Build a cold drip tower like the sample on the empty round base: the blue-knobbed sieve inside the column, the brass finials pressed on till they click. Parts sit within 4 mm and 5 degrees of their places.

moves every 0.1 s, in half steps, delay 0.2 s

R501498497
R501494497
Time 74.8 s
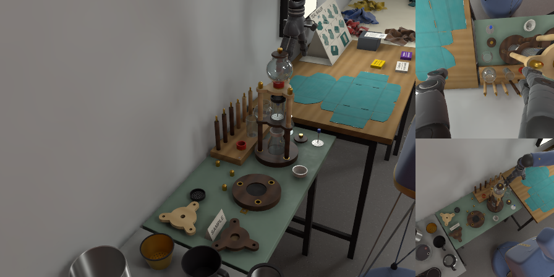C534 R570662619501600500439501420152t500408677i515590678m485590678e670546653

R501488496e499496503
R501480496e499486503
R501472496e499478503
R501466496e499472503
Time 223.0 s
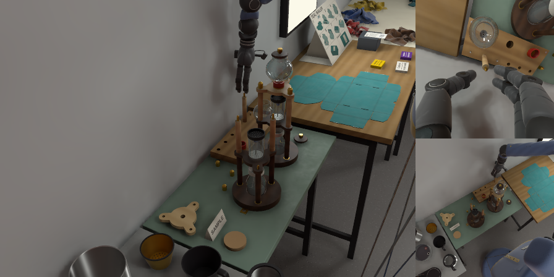C534 R522696634492600498475496403035t500470677i515528678m485528678e621549640

hold
hold
hold
R501494497
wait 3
R501510497500502500500t500505500i500495500m500495500
R501526497
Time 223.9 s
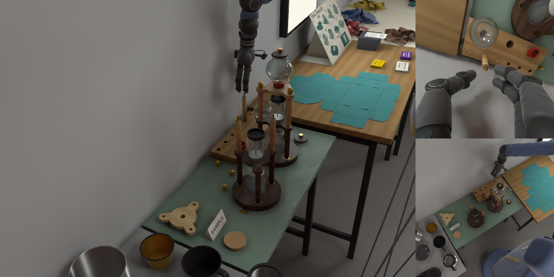C534 R522695634492600498475496403035t500470677i515528678m485528678e621549640

R501542497t500505500i500495500m500495500
R501550497501500502500t500505500i500494500m500495500
R502546495t500505500i500495500m500495500
R503532497t500505500i500494500m500495500e485524495
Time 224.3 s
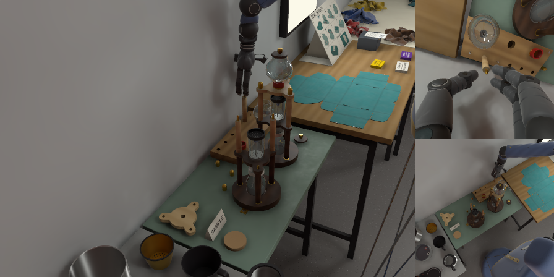C534 R522703634492600498474496403025t500476677i515523678m485523678e619555639

R501514497t500505500i500494500m500494500
Rt500505500i500494500m500495500
Rt500505500i500494500m500494500
Rt500505500i500494500m500494500
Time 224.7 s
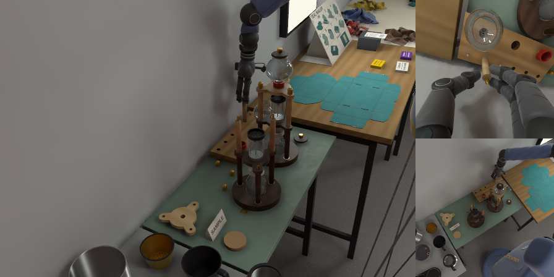C534 R522709634492600498474496403012t500482677i515516678m485517678e618557639

Rt500502499i500498499m500498499
R501494497t500505498i500497498m500497498
R501482497t500508496i500495497m500495497
R501468497m500494497
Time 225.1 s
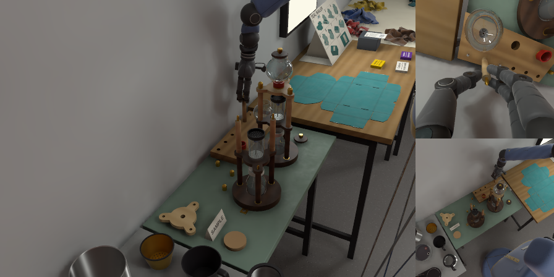C534 R522709634492600498474496403008t500483677i515513679m485514679e618557639

R499454492t500508497i500494498m500493498
R496442482500502500500
R488432462m500493498e495468498
R479424444499504498500i500495498e485464495
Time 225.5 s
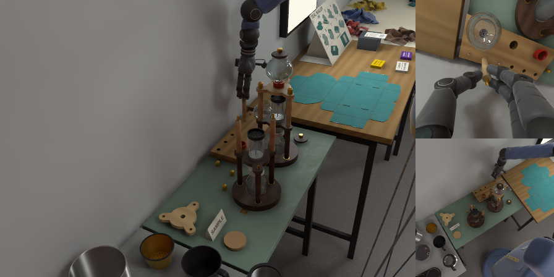C534 R522702633491600498474496403006t500485676i515512678m485514678e620552640

R476424428499504498500e474466488
R474424422499504498500e477466489
R477428419499504498500e474470486
R477426419499506498500e474468486
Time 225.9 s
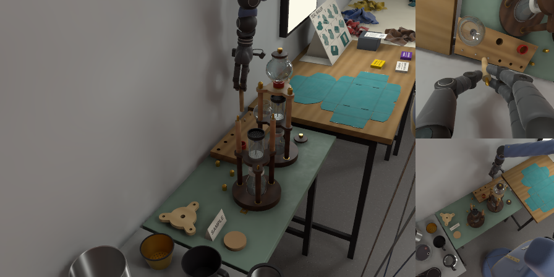C534 R517686621492600499472496404006t500485676i515512678m485514678e617543638

R483432417499506498500e474472486
R482430415499506498500e471474485
R483432413499506498500e470472483
R485434412499506498500e467472480
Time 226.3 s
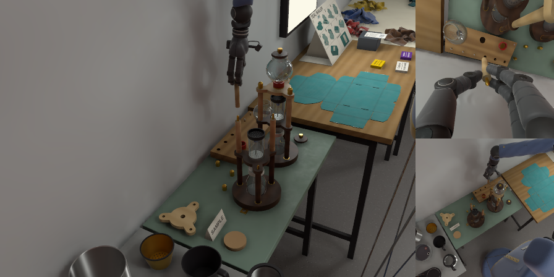C534 R513671604492600499467496406006t500485676i515512678m485514678e612536635

R489436410499508498500e466470478
R490436408499508498500e469470479
R494438408499506498500e466474476
R496440408499506498500e468474477
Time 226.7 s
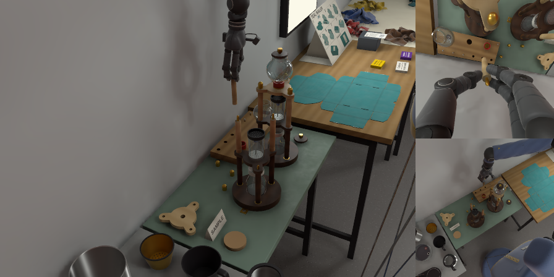C534 R509657585492600499462496408006t500485676i515512678m485514678e605529630

R502444406499508498500e468472476
R505448402499508498500e464474473
R509448401500506500500e467478474
R513452402500506500500e466478472
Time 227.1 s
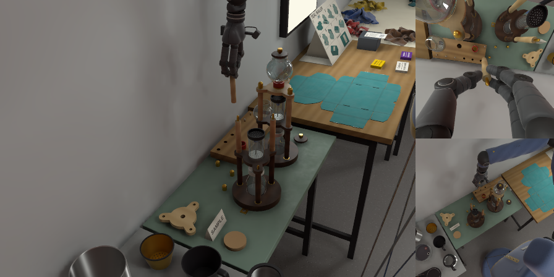C534 R509645565493600500457496410006t500485676i515512678m485514678e597522624

R518458398499508498500e463478469
R521464399497508499500e462482465
R524472397497506499500e461480463
R528480396499506498500e456456448
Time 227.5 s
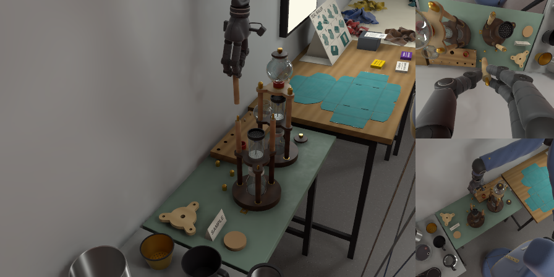C534 R512636543492600500452496412006t500485676i515512678m485514678e588516617

R533496397499506498500e452464443
R534512400499506498500e454492455
R535536410497506499500
R531558423i500496499m500492497
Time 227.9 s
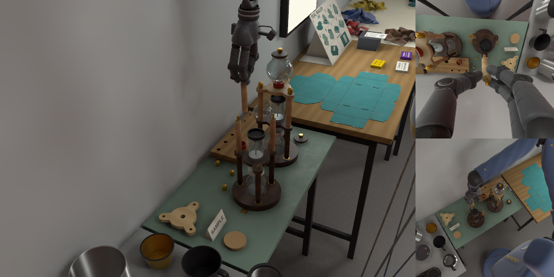C534 R519634519493600501447497415006t500485676i515512678m485514678e577509605

R525578440500504500500
R518590457500506500500e454566474
R511594472e467568486
R505586485498502501500e480572497
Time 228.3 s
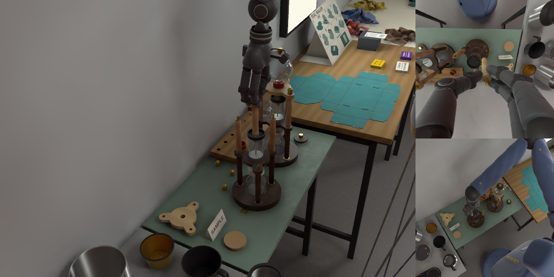C534 R525651506493600501444497417006t500485676i515512678m485514678e566521597

R505566492500502500500e491574510
R505544496e495560508
R501522497
hold
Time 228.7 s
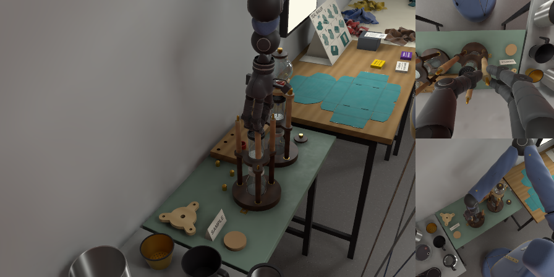C534 R525665504494600500443497418006t500485676i515512678m485514678e562535596

hold
hold
R501504497499500503500
R503514497497500503500
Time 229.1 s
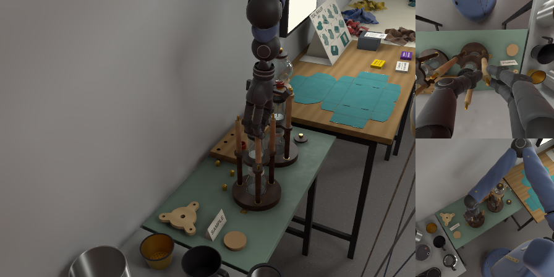C534 R525667504493600501443497418006t500485676i515512678m485514678e562536596

R503520497497500503500
R501522497
R501522497
R501518496
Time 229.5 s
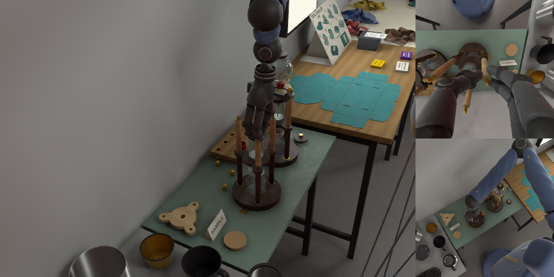C534 R525670504491600499443494418006t500485676i515512678m485514678e563540598

R501510496
hold
hold
R503498497t500506498i500497499m500494498
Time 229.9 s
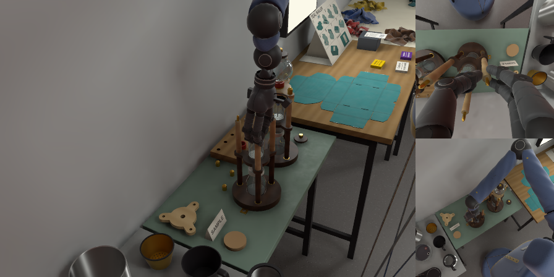C534 R525674504491600499443494418006t500485676i515512678m485514678e562542598

Rt500502499i500499499m500498499
R501498497t500499500i500501500m500501500
Rt500498500i500502500m500502500
R501496497t500497500i500504500m500503500
R501494496t500496500i500505500m500504500
R501488496t500488500i500515500m500512500
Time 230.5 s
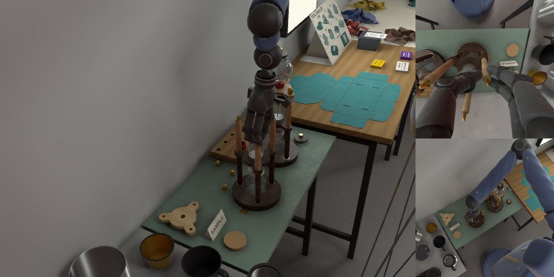C534 R525674504491600499443494418010t500483677i515514678m485516678e562542598

R501482497t500481500i500520500m500519500
R501474497t500475500i500525500m500524500
R501466497t500474500i500526500m500526500e508474504
R501462497t500473500i500527500m500527500e507468502
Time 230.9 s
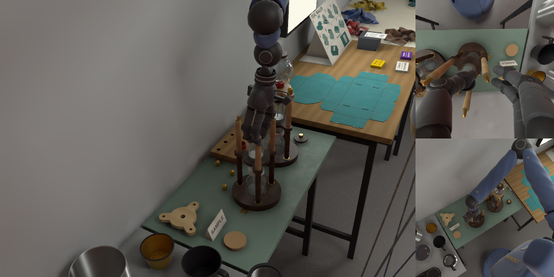C534 R526669504491600499443494418055t500460677i515537678m485537679e563540598

R501460496t500473500i500528500m500528500
R499460496t500476499i500528499m500528499
R498470494t500480500i500523499m500523499
R487478494502496499500t500485499
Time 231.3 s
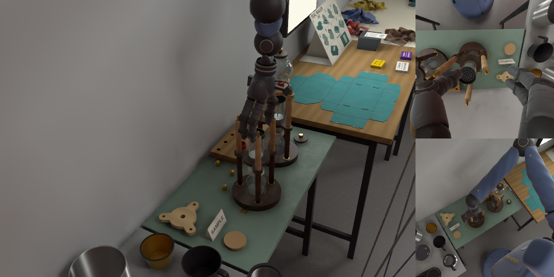C534 R525662504491600499443494418113t500432677i515567679m485567679e564533598

R476488492502494499500
R465502485502492499500i500502500
R457512482500490500500t500499500
R451522482502486499500
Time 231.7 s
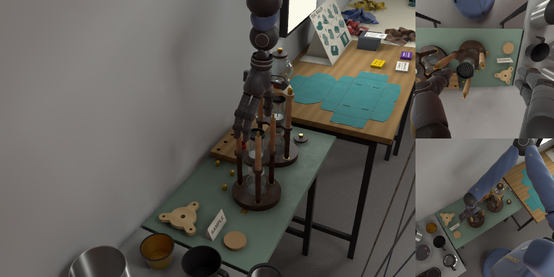C534 R520660502492600499447495416141t500417676i515580678m485581678e562531595

R449528482502484499500
R451532482502482499500e474520469
R451532482502480499500e476516470
R451534482502480499500e476518468
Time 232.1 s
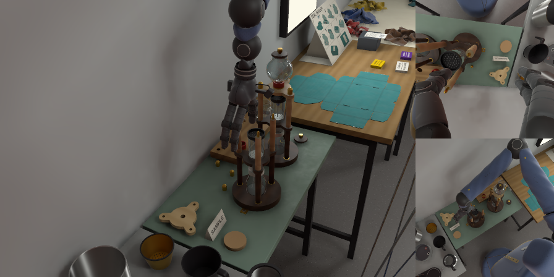C534 R508667499494600499459497409141t500417677i515581678m485581678e556535589

R453536481502480499500
R454534485503478501500
R458536483503478501500
R458536483500478500500
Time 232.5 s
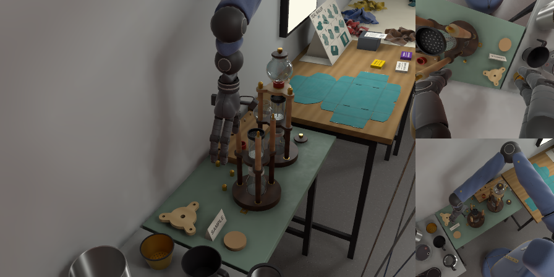C534 R499674496495600500472498404141t500417677i515581678m485581678e550539581

R458536485500478500500
R461536487502478499500
R462536484502478499500
R462536484503478501500e479518459
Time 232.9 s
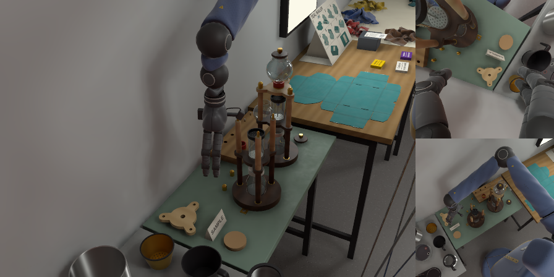C534 R488684493497600499491499400141t500417677i515581678m485581678e546544573

R463536486503478501500
R463536486502478499500
R464540488500480500500
R465542485500480500500
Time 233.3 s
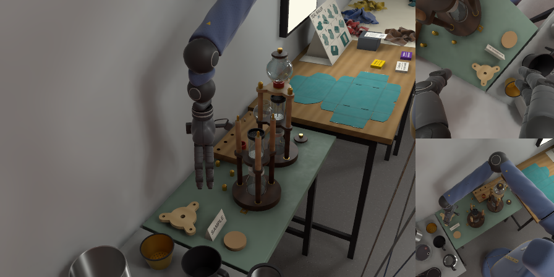C534 R481692491498600500506500400141t500417677i515581678m485581678e541549563

R465542487502478499500
R465546485502478499500
R465548485500480500500e483532449
R466550489500480500500e488544455
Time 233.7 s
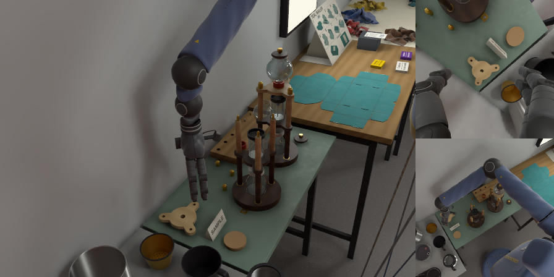C534 R472703488499600500524500403141t500417677i515581678m485581678e537555554

R468550488501480502500e491564463
R472554489503482501500e498574467
R476556492502484499500e503578467
R481556494500486500500e500568466
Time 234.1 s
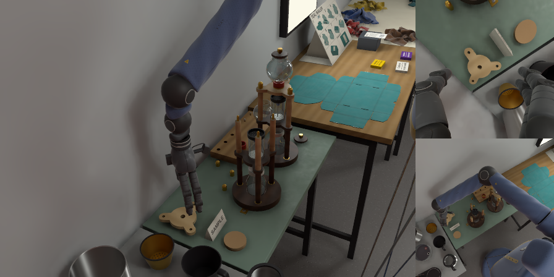C534 R465713486500600500537500407141t500417677i515581678m485581678e535567545

R487554494501488502500e502566470
R494546496501492502500e505564479
R499538498501496502500e508552486
R500526500501498502500
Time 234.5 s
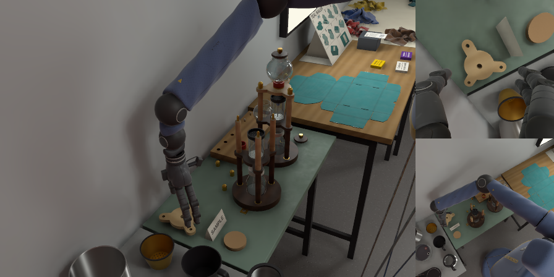C534 R462727485501600500545500411141t500417677i515581678m485581678e536581540

R502516499
R502506499
hold
hold
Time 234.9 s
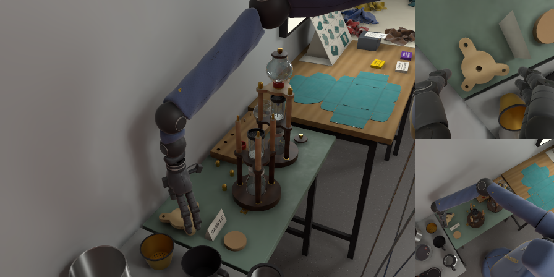C534 R462730485500600500546500411141t500417677i515581678m485581678e537585538

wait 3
R504498499
hold
R502498499
hold
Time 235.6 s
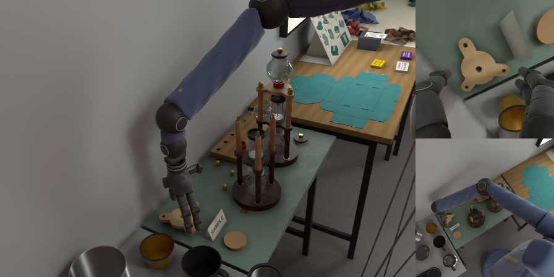C534 R462730485500600500546500411141t500417677i515581678m485581678e537585539

R502498499
R502500499t500505500i500495500m500496500
R502506499t500506500
R502516499i500495500m500496500
R502530499t500503500i500495500m500496500
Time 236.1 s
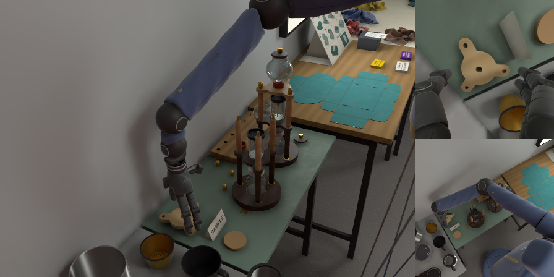C534 R462731485500600500546500411134t500421677i515577678m485578678e537585538

R502538499i500495500m500496500e504544477
R502532499t500502500i500495500m500496500e509546484
R502522499t500503500i500495500m500496500e509538488
R503510501t500503500i500495500m500496500e503522490
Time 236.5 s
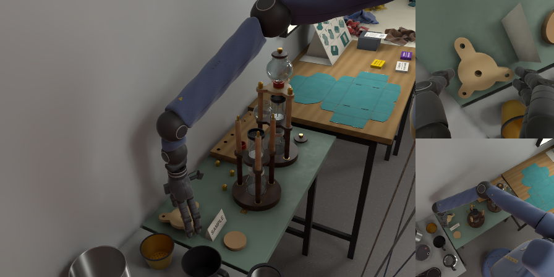C534 R462739485501600500546500411125t500425677i515571678m485573678e538592536

Rt500503500i500495500m500496500e500512494
Rt500503500i500494500m500495500
Rt500503501i500497501m500498501
Rt500512501i500491501m500492501
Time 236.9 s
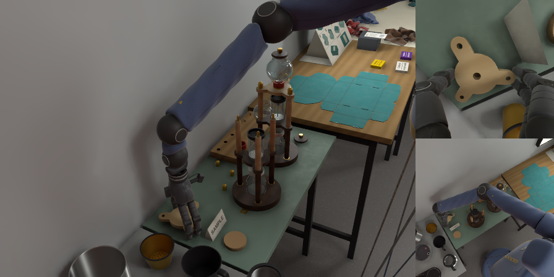C534 R462740485500600500546500411119t500427677i515567678m485569678e539595536

Rt500520501i500486501m500486501
Rt500522501i500484501m500484501
R502496499t500523501i500481501m500482501
R502484499
R502466499
R504442499500502500500
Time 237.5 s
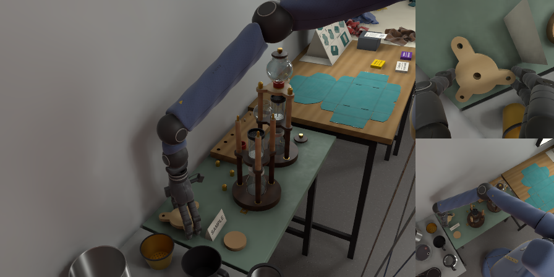C534 R462738485500600500546500411116t500429677i515566678m485568678e539594537

R506424500500506500500
R515408505500508500500
R522400509499508498500e499438549
R529396515501510497500e505434554
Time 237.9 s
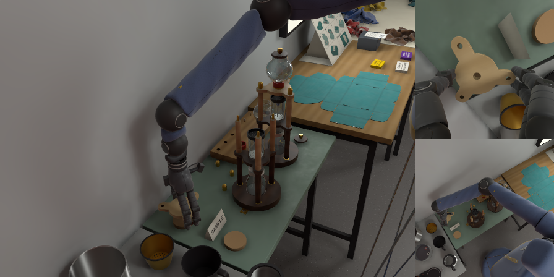C534 R464724486500600500542501409116t500429677i515566678m485568678e538584545

R535398515499512498500e504428552
R543402518499512498500e507430553
R546404522499514498500e516436560
R551410522499514498500
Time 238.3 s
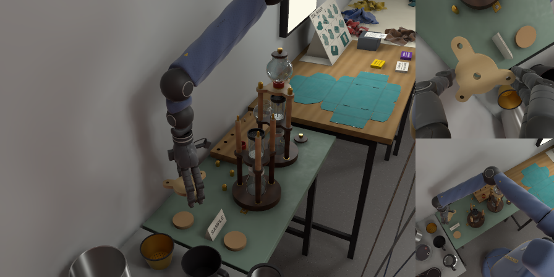C534 R471702490499600501535501406116t500429677i515566678m485568678e540568559

R554412525501514497500
R561414527501514497500
R563418526499514498500
R566420529499516498500e531428555
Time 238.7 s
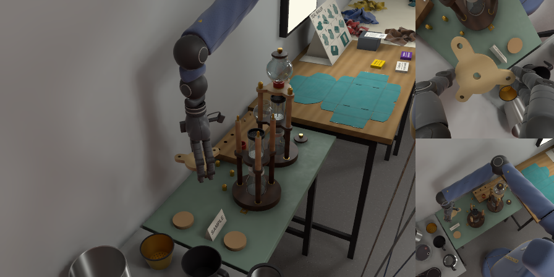C534 R483683495499600501524501403116t500429677i515566678m485568678e546556573

R569424530501514496500e527400539
R570428530501514496500e532414542
R576432532501514497500e544442556
R577434536499512498500e550456563
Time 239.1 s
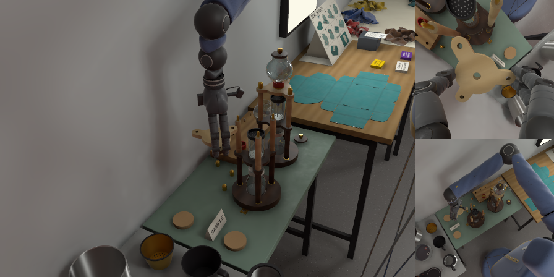C534 R497667502499600501513501401116t500429677i515566678m485568678e553539585

R582444538499512496500e552460560
R582454538501510497500e549438546
R581470536501508497500e547444540
R565498527501508497500e534484534
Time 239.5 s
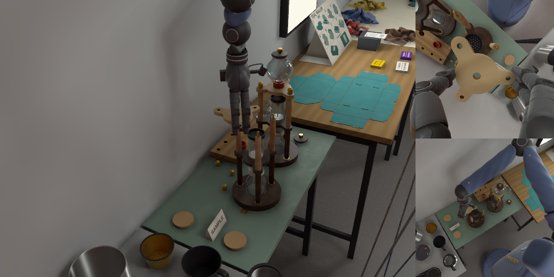C534 R514655511499600500505501400116t500429677i515566678m485568678e564527597

R545524518e521516529
R520538508499502498500e504530511
R507536502
R501520497
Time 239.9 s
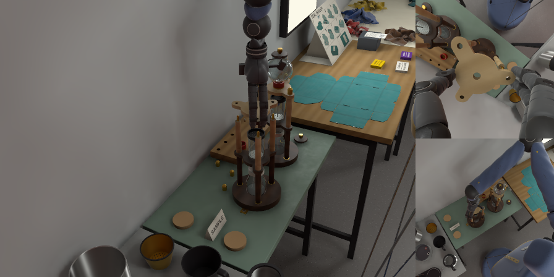C534 R525658516500600501501501400116t500429677i515566678m485568678e569527602

hold
hold
hold
hold
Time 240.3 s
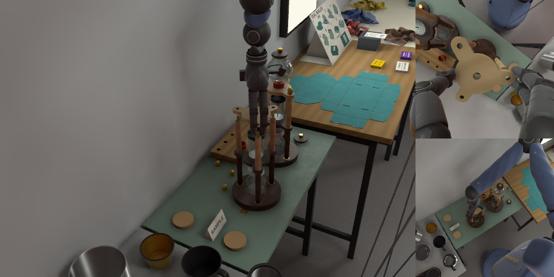C534 R525661516500600500501500400116t500429677i515566678m485568678e569529603

hold
R499498496
hold
R501498496
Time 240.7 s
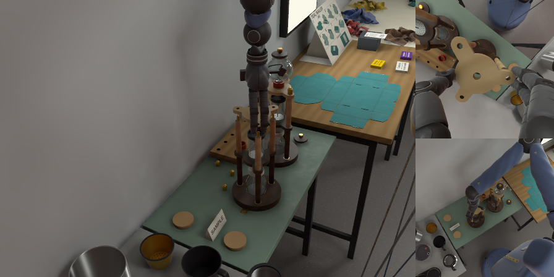C534 R525661516500600500501500400116t500429677i515566678m485568678e569529603

hold
hold
R502504495
R502512495499498498500
R502518495
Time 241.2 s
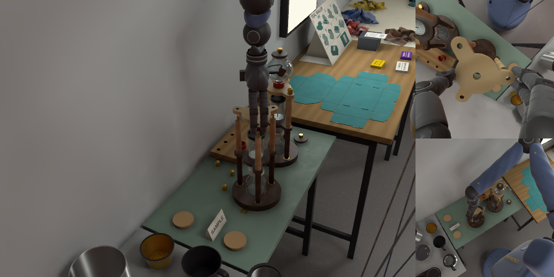C534 R525662516500600500501500400116t500429677i515566678m485568678e568529602

R501518496500498500500
R501518496
R501518497
R501516497
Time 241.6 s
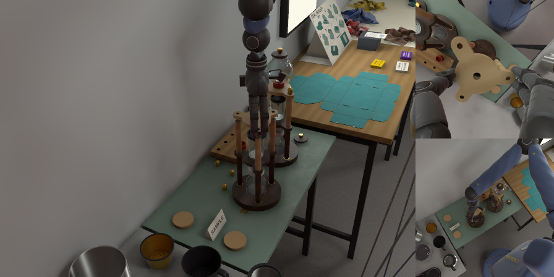C534 R525667515501600500502500400116t500429677i515566678m485568678e567533602

R501514497
hold
hold
hold
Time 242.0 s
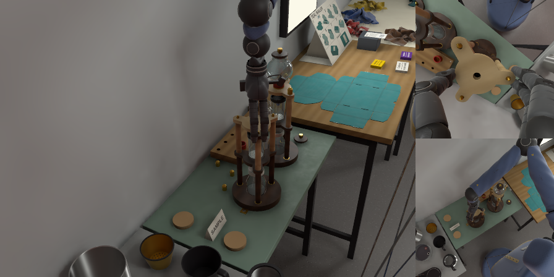C534 R525669516501600500502500400116t500429677i515566678m485568678e567535602

R501500497
Rt500517501i500487500m500487501
Rt500506501i500496501m500496501
R501498497t500499500i500501500m500501500
Rt500498500i500502500m500502500
Rt500497500i500503500m500503500
R501496496t500496500i500504500m500504500
R501492496t500491500i500512500m500511500
R501480497t500493500i500510500m500508500e505486502
